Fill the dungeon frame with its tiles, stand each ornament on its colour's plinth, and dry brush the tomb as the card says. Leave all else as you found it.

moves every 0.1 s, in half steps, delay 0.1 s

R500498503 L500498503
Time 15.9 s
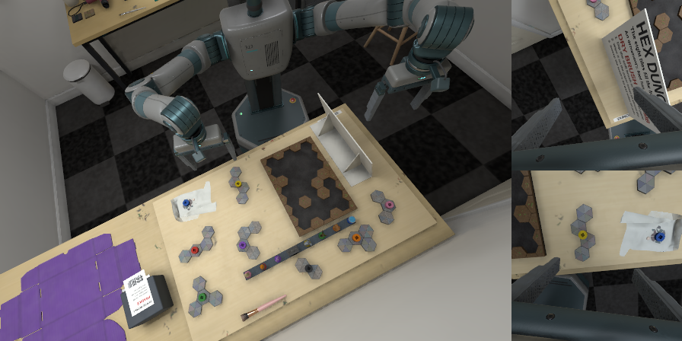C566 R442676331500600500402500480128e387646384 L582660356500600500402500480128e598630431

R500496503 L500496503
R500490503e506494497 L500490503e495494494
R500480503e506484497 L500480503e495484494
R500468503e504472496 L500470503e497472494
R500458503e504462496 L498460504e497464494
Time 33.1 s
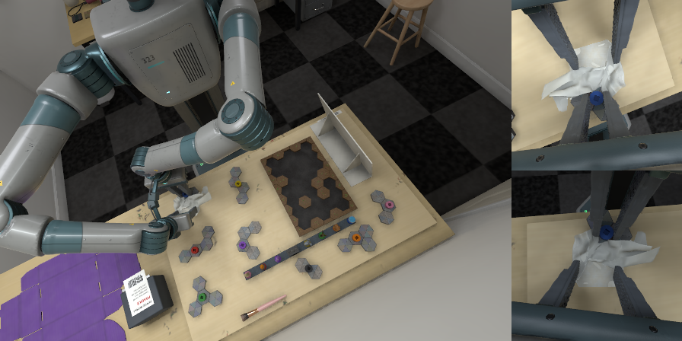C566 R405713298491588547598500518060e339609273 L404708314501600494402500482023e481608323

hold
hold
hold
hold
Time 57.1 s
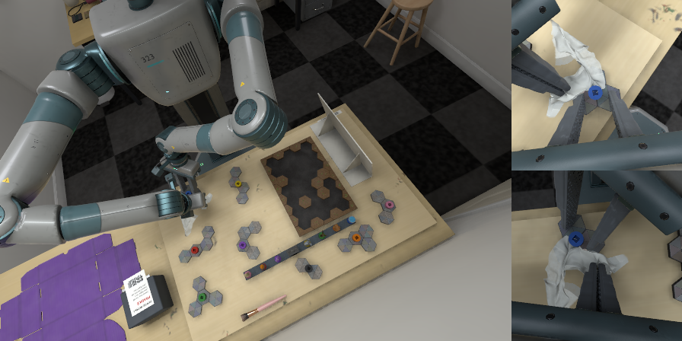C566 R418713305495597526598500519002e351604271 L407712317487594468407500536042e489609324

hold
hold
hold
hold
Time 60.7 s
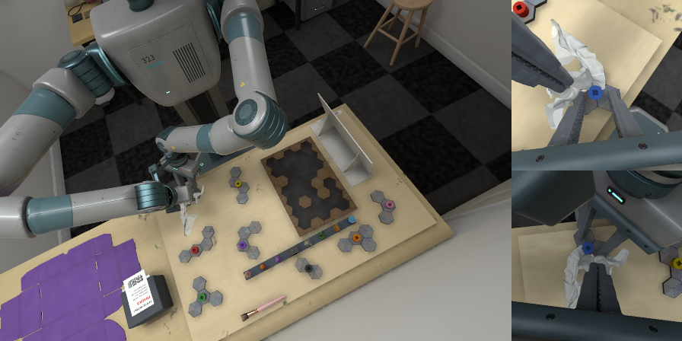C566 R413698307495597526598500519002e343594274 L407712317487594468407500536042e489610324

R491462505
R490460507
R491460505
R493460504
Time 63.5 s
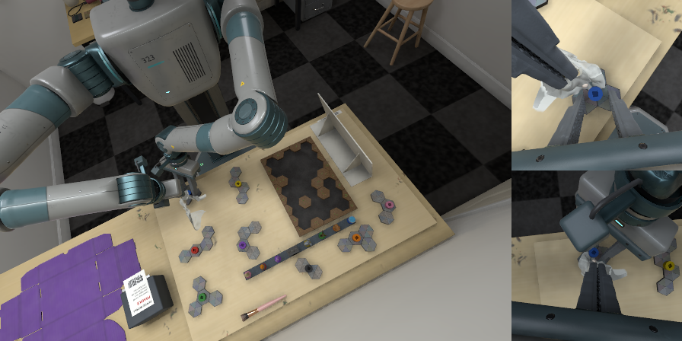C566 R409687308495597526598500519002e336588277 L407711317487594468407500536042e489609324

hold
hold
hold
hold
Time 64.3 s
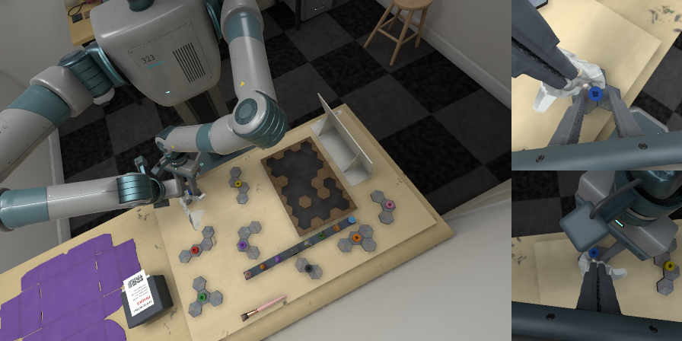C566 R409687308495597526598500519002e336588277 L407711317487594468407500536042e489609324

hold
hold
hold
hold
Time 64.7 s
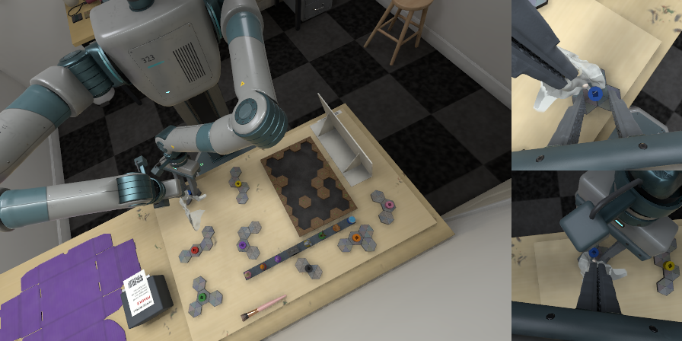C566 R409687308495597526598500519002e336588277 L407711317487594468407500536042e489609324

hold
hold
hold
hold
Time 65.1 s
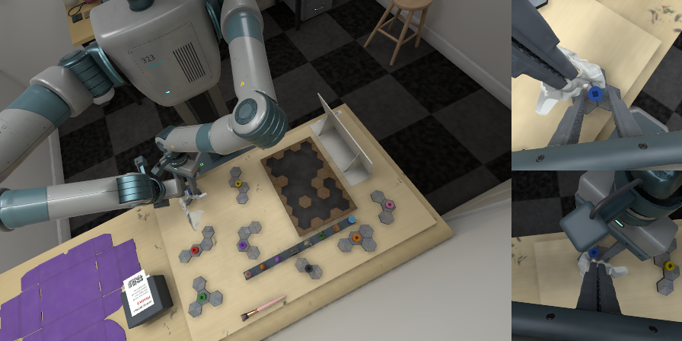C566 R409687308495597526598500519002e336588277 L407711317487594468407500536042e489609324

hold
hold
hold
hold
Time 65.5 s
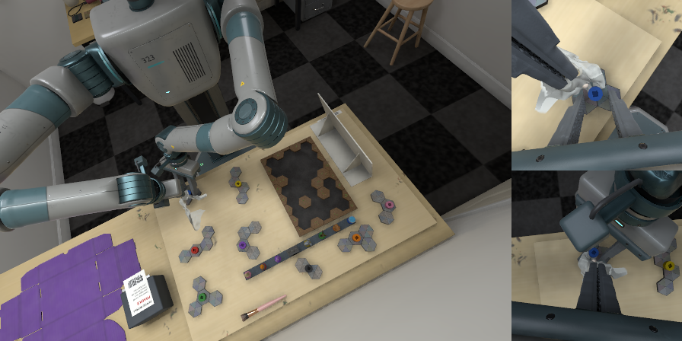C566 R409687308495597526598500519002e336588277 L407711317487594468407500536042e489609324

hold
hold
hold
hold
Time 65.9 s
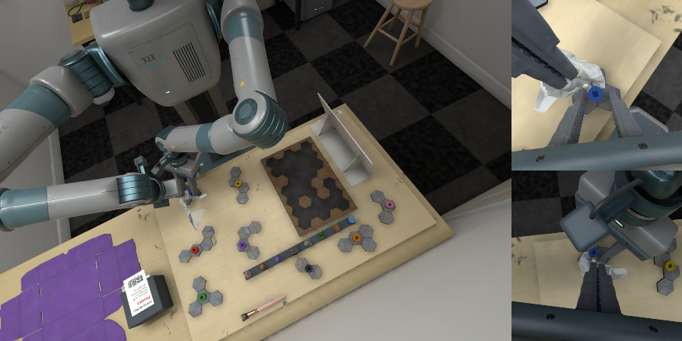C566 R409687308495597526598500519002e336588277 L407711317487594468407500536042e489609324

hold
hold
hold
hold
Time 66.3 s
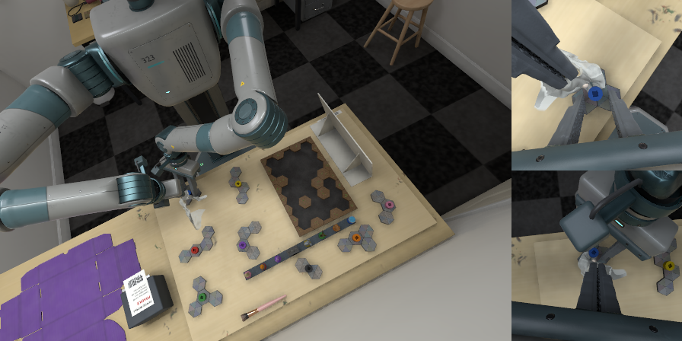C566 R409687308495597526598500519002e336588277 L407711317487594468407500536042e489609324

hold
hold
hold
hold
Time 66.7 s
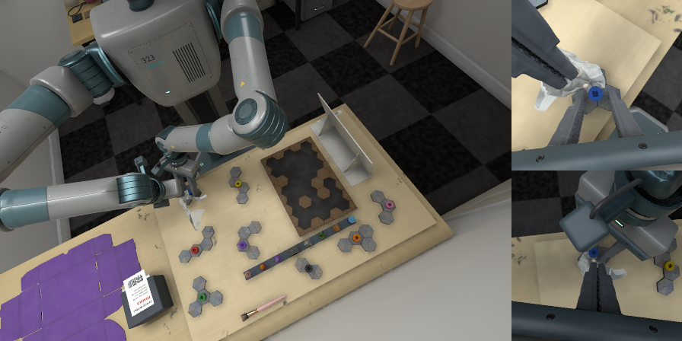C566 R409687308495597526598500519002e336588277 L407711317487594468407500536042e489609324

hold
hold
hold
hold
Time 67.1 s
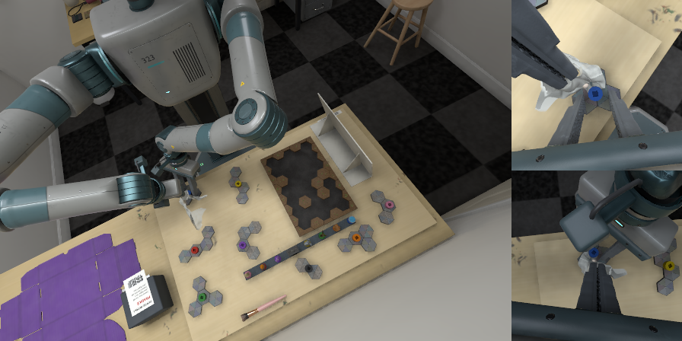C566 R409687308495597526598500519002e336588277 L407711317487594468407500536042e489609324

hold
hold
hold
hold
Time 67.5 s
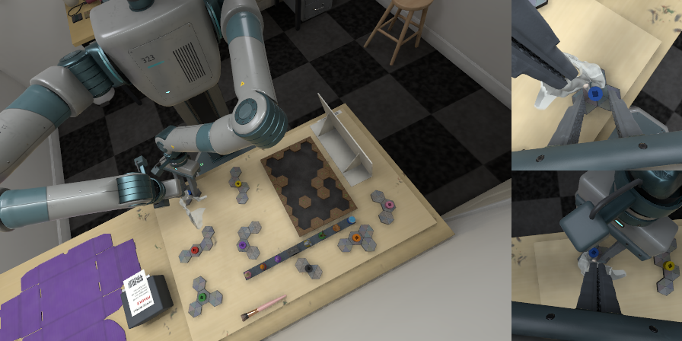C566 R409687308495597526598500519002e336588277 L407711317487594468407500536042e489609324

hold
hold
hold
hold
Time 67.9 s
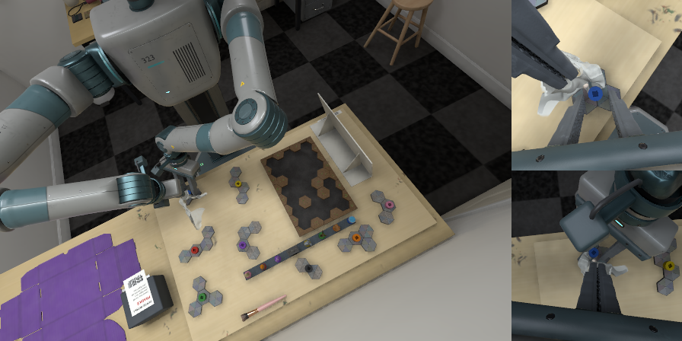C566 R409687308495597526598500519002e336588277 L407711317487594468407500536042e489609324

hold
hold
hold
hold
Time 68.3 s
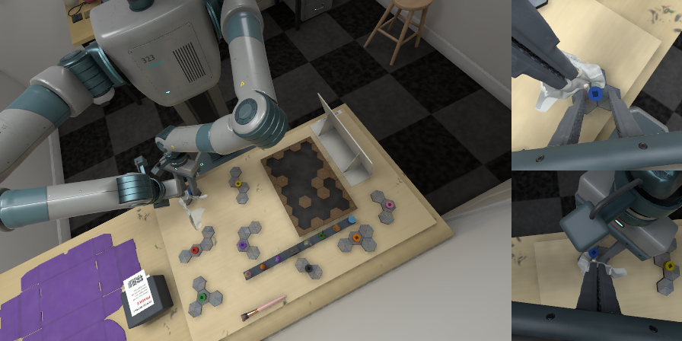C566 R409687308495597526598500519002e336588277 L407711317488594468407500536042e489609324

hold
hold
hold
hold
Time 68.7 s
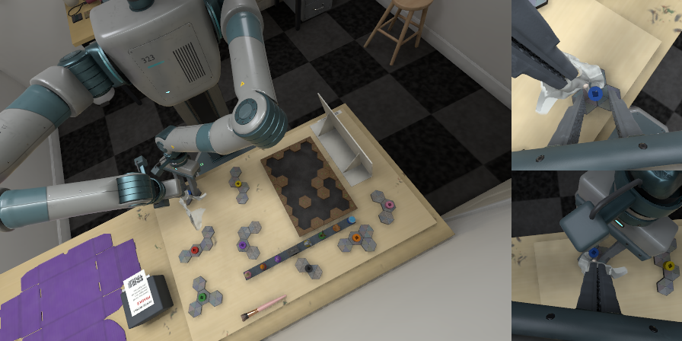C566 R409687308495597526598500519002e336588277 L407711317488594468407500536042e489609324

hold
hold
hold
hold
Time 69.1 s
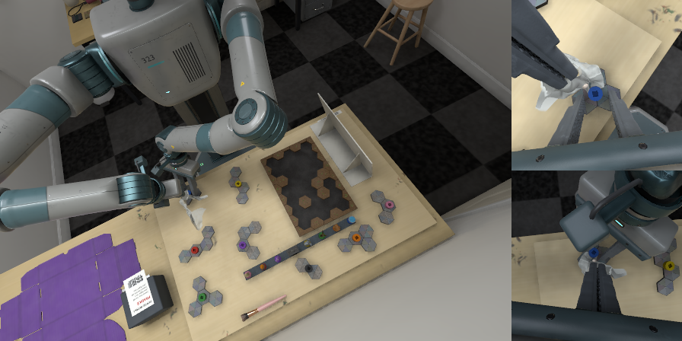C566 R409687308495597526598500519002e336588277 L407711317487594468407500536042e489609324

hold
hold
hold
hold
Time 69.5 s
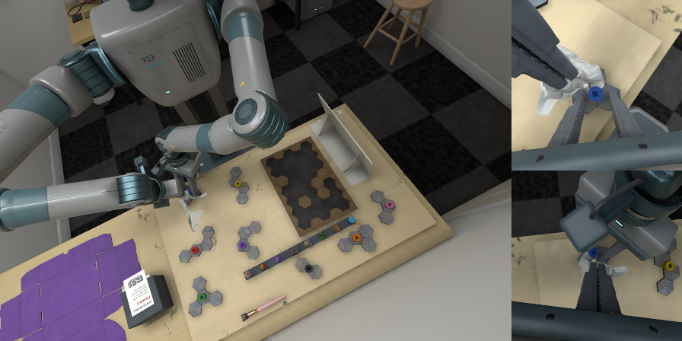C566 R409687308495597526598500519002e336588277 L407711317488594468407500536042e489609324

hold
hold
hold
hold
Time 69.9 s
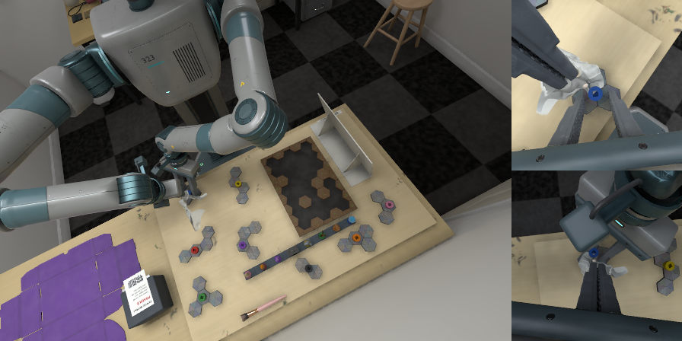C566 R409687308495597526598500519002e336588277 L407711317487594468407500536042e489609324

hold
hold
hold
hold
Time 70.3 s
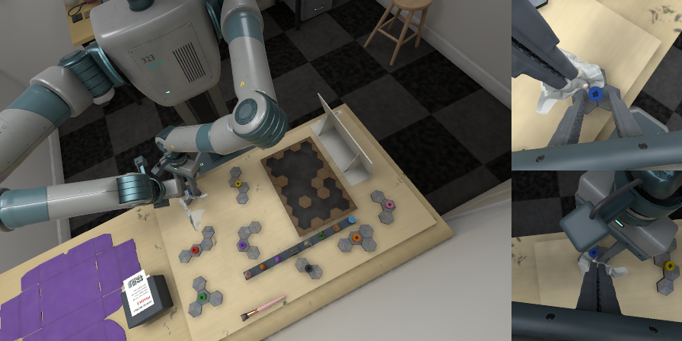C566 R409687308495597526598500519002e336588277 L407711317488594468407500536042e489609324

hold
hold
hold
hold
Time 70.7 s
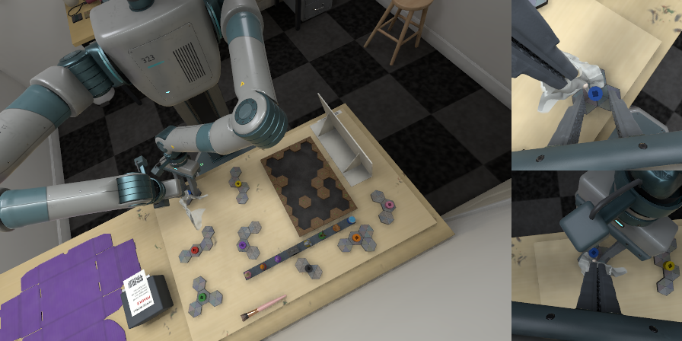C566 R409687308495597526598500519002e336588277 L407711317488594468407500536042e489609324

hold
hold
hold
hold
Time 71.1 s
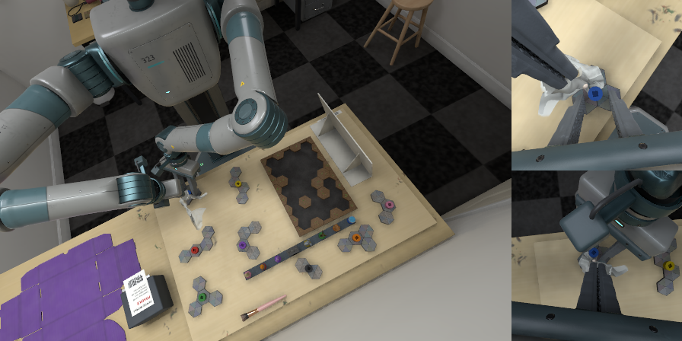C566 R409687308495597526598500519002e336588277 L407711317488594468407500536042e489609324

hold
hold
hold
hold
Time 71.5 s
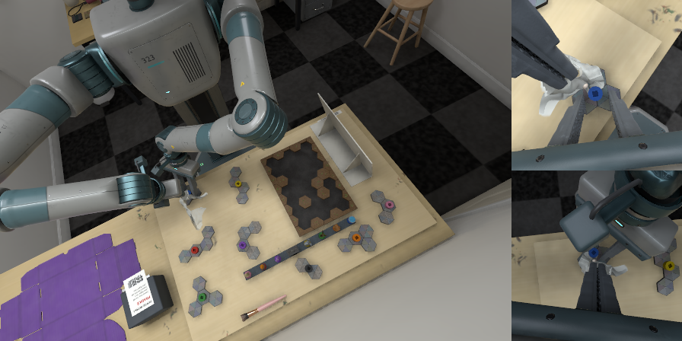C566 R409687308495597526598500519002e336588277 L407711317488594468407500536042e489609324

hold
hold
hold
hold
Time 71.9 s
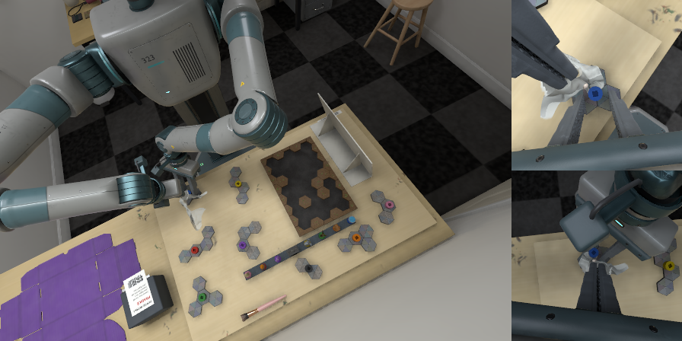C566 R409687308495597526598500519002e336588277 L407711317488594468407500536042e489609324

hold
hold
hold
hold
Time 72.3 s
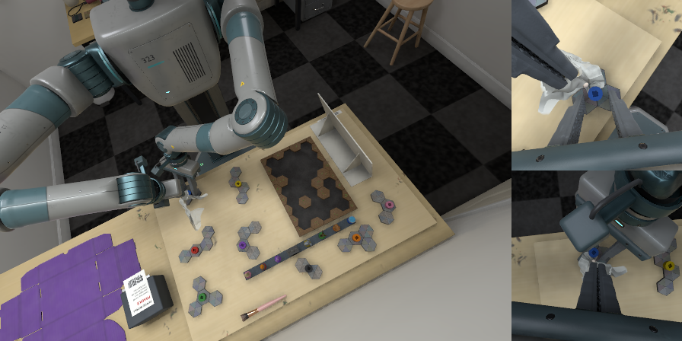C566 R409687308495597526598500519002e336588277 L407711317488594468407500536042e489609324

hold
hold
hold
hold
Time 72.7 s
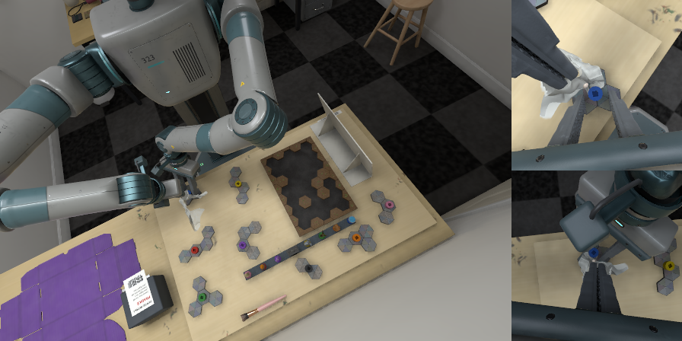C566 R409687308495597526598500519002e336588277 L407711317488594468407500536042e489609324

hold
hold
hold
hold
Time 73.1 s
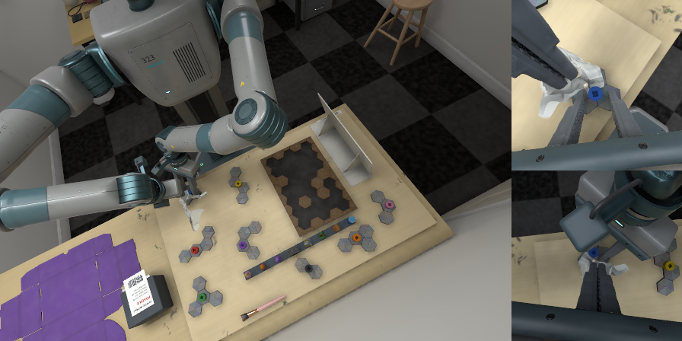C566 R409687308495597526598500519002e336588277 L407711317488594468407500536042e489609324

hold
hold
hold
hold
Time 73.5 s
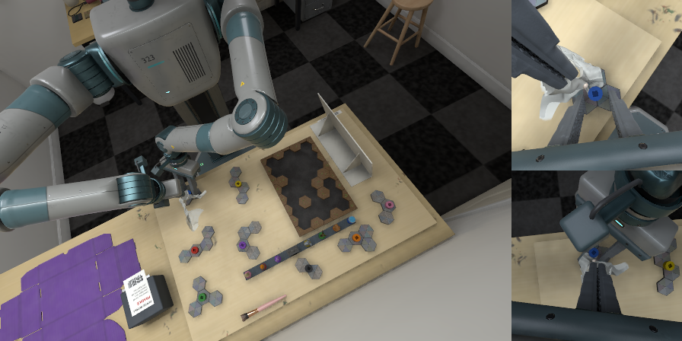C566 R409687308495597526598500519002e336588277 L407711317488594468407500536042e489609324

hold
hold
hold
hold
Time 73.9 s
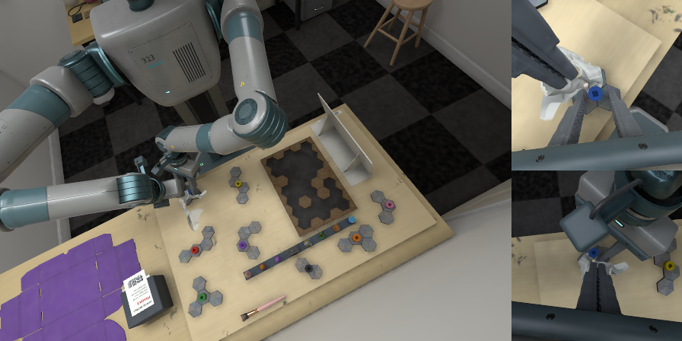C566 R409687308495597526598500519002e336588277 L407711317488594468407500536042e489609324

hold
hold
hold
hold
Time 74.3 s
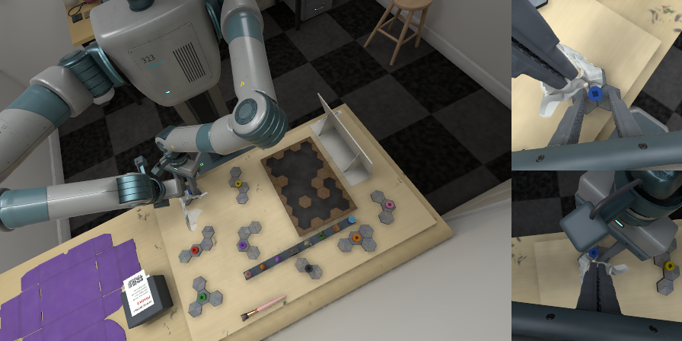C566 R409687308495597526598500519002e336588277 L407711317488594468407500536042e489609324

hold
hold
hold
hold
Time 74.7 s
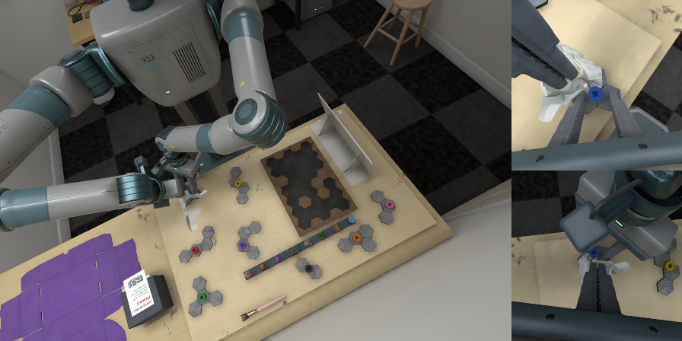C566 R409687308495597526598500519002e336588277 L407711317488594468407500536042e489609324

hold
hold
hold
hold
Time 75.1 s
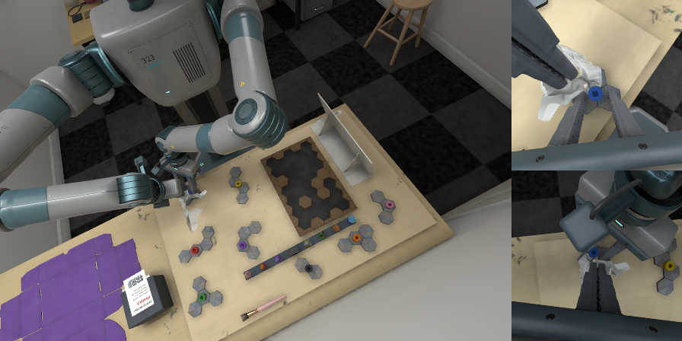C566 R409687308495597526598500519002e336588277 L407711317488594468407500536042e489609324

hold
hold
hold
hold
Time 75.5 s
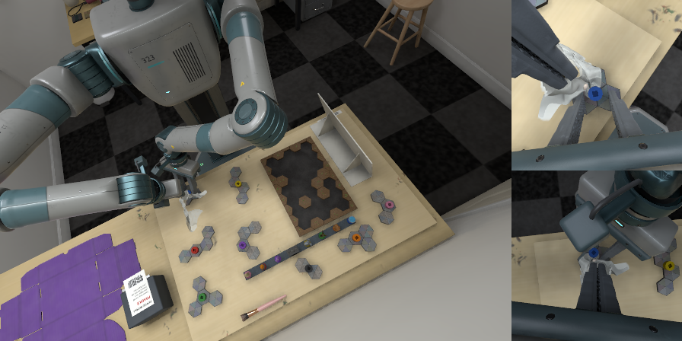C566 R409687308495597526598500519002e336588277 L407711317488594468407500536042e489609324

hold
hold
hold
hold
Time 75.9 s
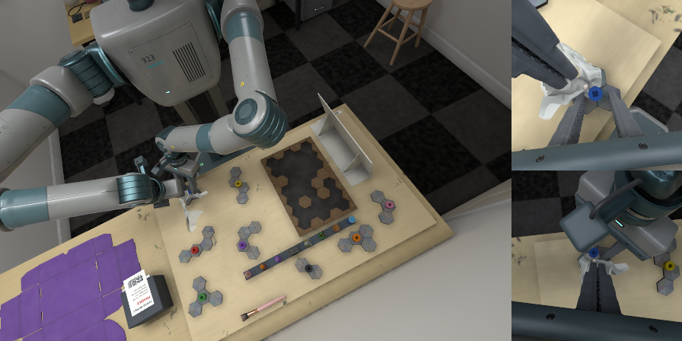C566 R409687308495597526598500519002e336588277 L407711317488594468407500536042e489609324

hold
hold
hold
hold
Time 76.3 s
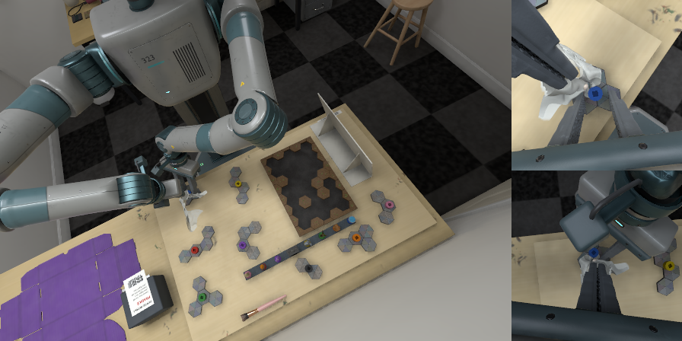C566 R409687308495597526598500519002e336588277 L407711317488594468407500536042e489609324

hold
hold
R509506492 L501512504
R516516479 L501514504
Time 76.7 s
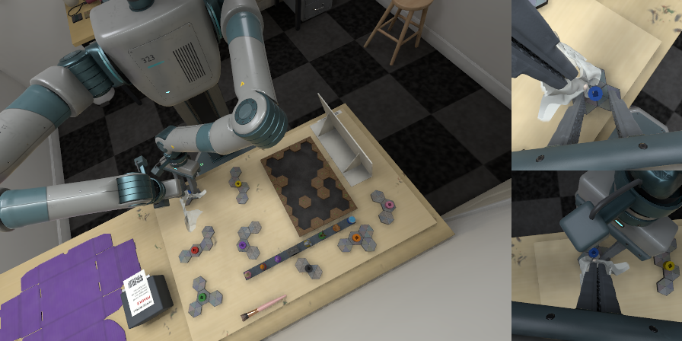C566 R409687308495597526598500519002e336588277 L407711317488594468407500536042e489609324

R525528468501500501500
R527534464504500502500e532524487
R527540464510500502500e536534486
R525542465513500502500e533542486
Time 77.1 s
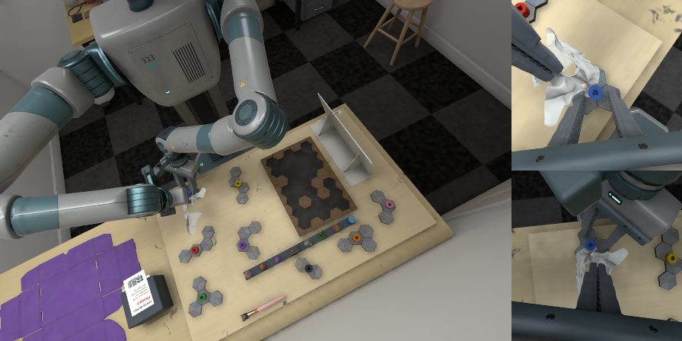C566 R413692303494596528598500519002e340591275 L407712317487594467407500536042e489610324

R524546467517500503500e533550486
R522544468518500502500e537550487 L501510504
R519536474516500502500e534542490
R518524478511502500500
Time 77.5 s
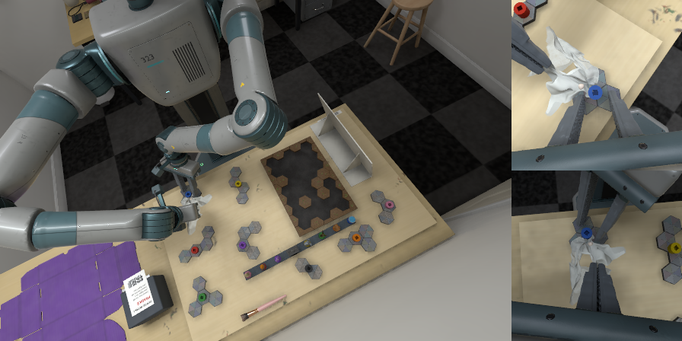C566 R417700297493592538598500519002e346598273 L407712317487594467407500536042e489610324

R515512481506500500500
R513504482
R513498482500500500500
R515496481
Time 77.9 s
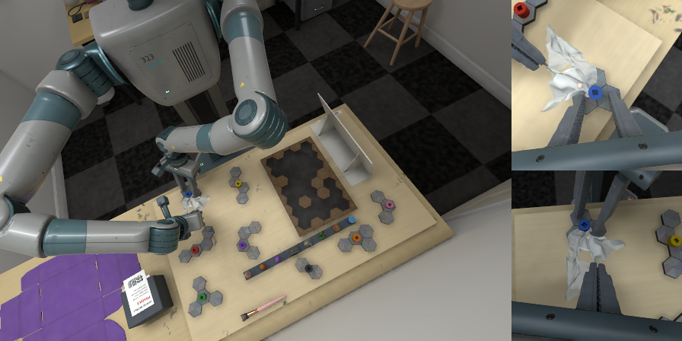C566 R419703294492591542598500519002e349602272 L407712317487594467407500536042e489610324

R516494479
R516492479
R516492479
R515492481
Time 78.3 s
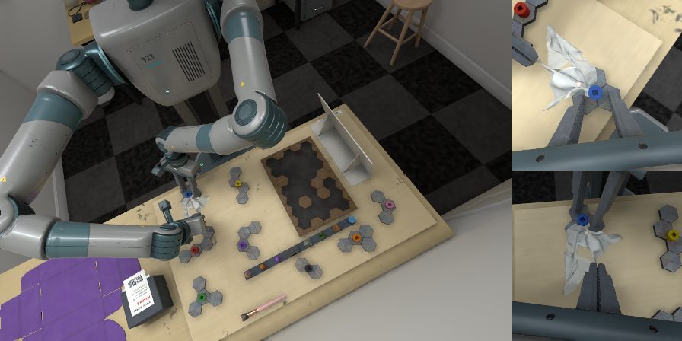C566 R421703291492590542598500519002e351603271 L407712317487594467407500536042e489610324

hold
hold
hold
hold
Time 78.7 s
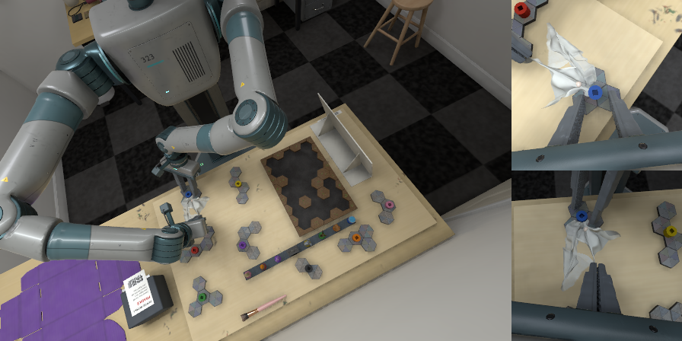C566 R422702289492590542598500519002e353603271 L407712317488594467407500536042e489610324

hold
hold
hold
hold
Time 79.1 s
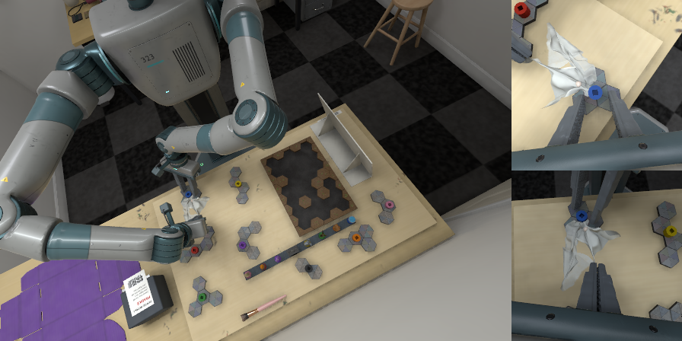C566 R422702289492590542598500519002e353603271 L407712317488594467407500536042e489610324

hold
hold
hold
hold
